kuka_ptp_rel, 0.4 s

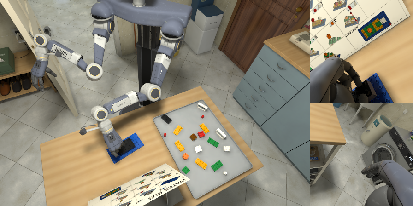R joints -8 64 65 103 -28 -108 -67, 471 -401 1041, 0 0 -100, 100 0 0, 96, tips 15 -12 123, 21 106 124, 4 106 125, -13 107 122, -28 104 102. L joints -7 60 -38 43 -5 -92 83, 661 111 915, 0 1 -100, -59 -81 -1, 8, tips 18 -31 107, 18 -62 108, 6 -45 63, -10 -42 56, -22 -41 51. Torso joints 619. Base. Camera 912 404 1845, -55 -18 -82, -36 93 4

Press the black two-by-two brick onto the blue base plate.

L: PTP_REL {A1 -0.29, A2 -0.20, A3 -0.02, A4 -0.70, A5 -0.10, A6 0.67, A7 0.41}
L: GRIP(0.0)
